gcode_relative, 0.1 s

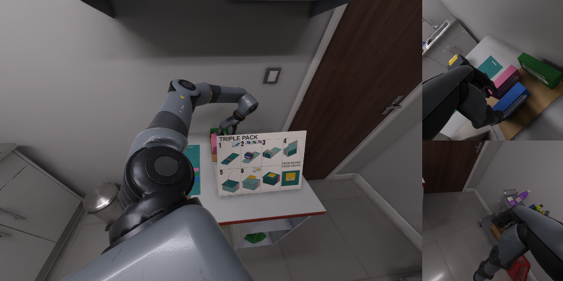R 327 -497 415, 0 0 -100, 100 0 0, 96, tips 17 -13 122, 29 106 123, 6 107 125, -18 107 121. L 517 535 147, 11 -7 -99, 79 -60 13, 38, tips 16 -20 123, 26 -74 125, 6 -74 124, -15 -74 121. Base. Head 57 43. Camera 96 70 673, 40 61 -68, 84 -55 0

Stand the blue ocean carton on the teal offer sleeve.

T2 G91 G1 X-4.4 Y10.2 Z-15.1 A-0.2 B0.1 C3.7 S38.2
